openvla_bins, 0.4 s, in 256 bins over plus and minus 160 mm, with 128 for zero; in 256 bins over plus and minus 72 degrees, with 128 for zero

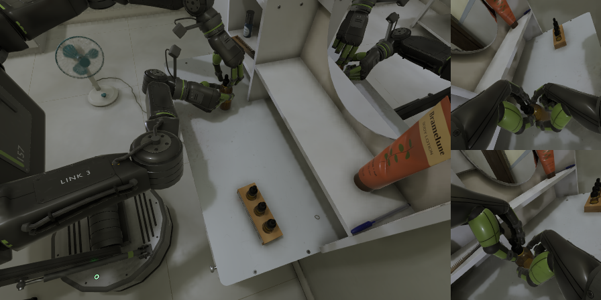R -2 -195 726, 57 -30 76, 74 59 -32, 21, tips 15 24 123, 15 75 125, 7 44 63, -10 43 56, -22 41 51. L 3 -216 687, -4 51 86, -82 -51 26, 21, tips 16 -26 124, 23 -64 126, 6 -62 125, -10 -40 58, -22 -41 53. Base. Camera 594, 4 -51 -86

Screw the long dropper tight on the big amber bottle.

128 128 128 128 128 128 16 128 128 128 128 128 128 128 128 128 128 128 128 128 128 128 128 128 128 128 126 125 69 128 127 128 128 126 128 128 125 128 128 128 131 128 129 131 128 128 128
